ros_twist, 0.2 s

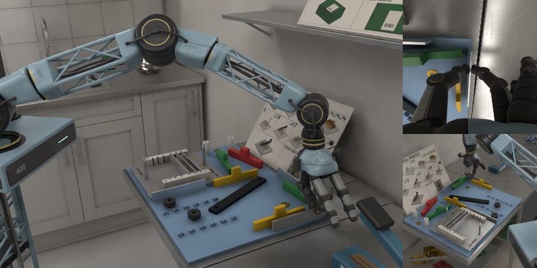R 938 165 852, 8 -10 -99, 62 -78 12, 0, tips 0 -11 175, 30 113 166, 0 10 178, -30 114 166. Camera 896 -881 1489, -24 90 -37, 97 24 -4

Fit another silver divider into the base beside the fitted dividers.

twist: {linear: {x: 0.000, y: 0.000, z: 0.000}, angular: {x: 0.00, y: 0.00, z: 0.00}}
gripper: {position: 0.000}
thumb: {thumb_x: 0.000, thumb_y: 0.000, thumb_z: 0.000}
index: {index_x: 0.000, index_y: -0.024, index_z: 0.013}
middle: {middle_x: 0.000, middle_y: 0.000, middle_z: 0.000}
ring: {ring_x: 0.000, ring_y: -0.026, ring_z: 0.014}
